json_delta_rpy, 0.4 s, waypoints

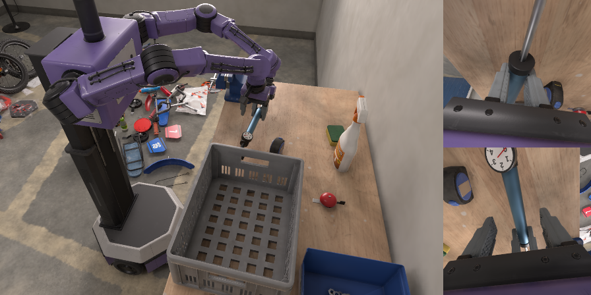R 580 66 1005, 1 8 -100, -98 18 0, 70. L 593 143 944, -7 -41 -91, 99 -17 0, 26. Camera 636 -859 1742, -13 69 -71, 98 20 1

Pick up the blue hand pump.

{"right": {"position": {"x": 1.0, "y": 6.0, "z": -64.9}}, "left": {"position": {"x": 0.0, "y": 0.4, "z": 0.5}, "rotation": {"roll": -0.1, "pitch": 0.0, "yaw": 0.0}, "grip": 0.00}}
